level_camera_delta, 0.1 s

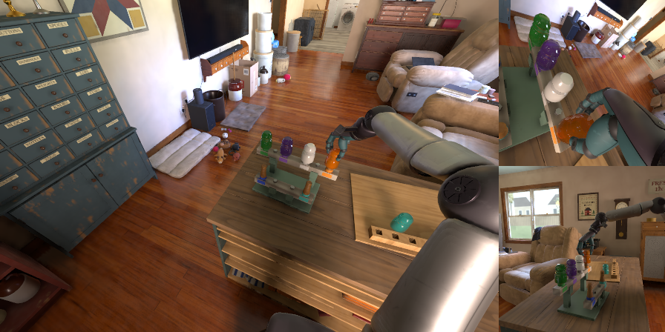R 336 498 594, 1 100 -4, -22 4 97, 40, tips 14 19 124, 24 72 125, 6 75 126, -11 43 56, -22 42 51. Base. Camera 735, 0 69 72, 100 0 0

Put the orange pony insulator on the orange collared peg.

R501500499502565498485t504525494i498489498m499486496r500500500l500500500 B500500500
